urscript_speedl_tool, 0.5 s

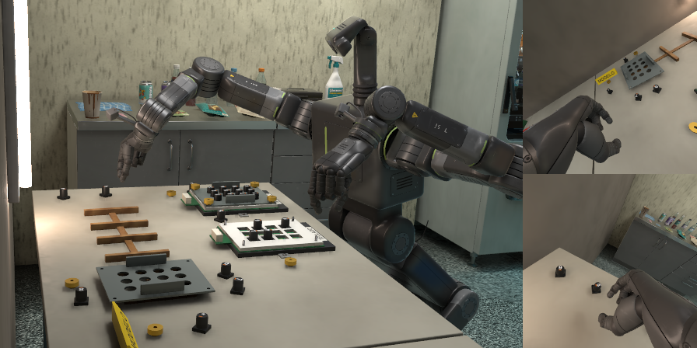R -354 493 1807, -24 97 -9, -35 0 94, 19, tips 15 23 124, 15 70 125, 6 44 74, -10 40 66, -21 39 60. L 154 382 1260, 0 100 0, 83 0 55, 18, tips 15 -24 124, 15 -71 125, 6 -43 74, -10 -40 66, -21 -39 60. Base. Camera 568, 2 25 97, 100 -6 0

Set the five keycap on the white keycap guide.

speedl(in_tool([0.039, 0.093, 0.066, -0.05, 0.00, 0.17]), a=5) # right
rq_move(204) # right
set_thumb([0.000, 0.000, 0.000]) # right
set_index([0.000, 0.000, 0.000]) # right
set_middle([0.000, 0.000, 0.000]) # right
set_ring([0.000, 0.000, 0.000]) # right
set_little([0.000, 0.000, 0.000]) # right
speedl(in_tool([0.001, 0.000, -0.001, 0.00, 0.00, 0.00]), a=5) # left
rq_move(206) # left
set_thumb([0.000, 0.000, 0.000]) # left
set_index([0.000, 0.000, 0.000]) # left
set_middle([0.000, 0.000, 0.000]) # left
set_ring([0.000, 0.000, 0.000]) # left
set_little([0.000, 0.000, 0.000]) # left
set_base([0.000, 0.000, 0.000])
